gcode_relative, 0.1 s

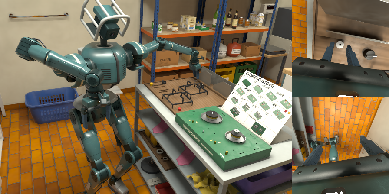R 389 -304 1036, 0 0 -100, 0 -100 0, 110. L 128 831 876, 9 23 -97, 92 -39 0, 36. Base. Camera 1228 -849 1662, -63 63 -45, 69 72 4

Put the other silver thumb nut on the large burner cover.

T2 G91 G1 X-0.1 Y-0.7 Z-4.6 A0.0 B0.0 C0.0 S31.5
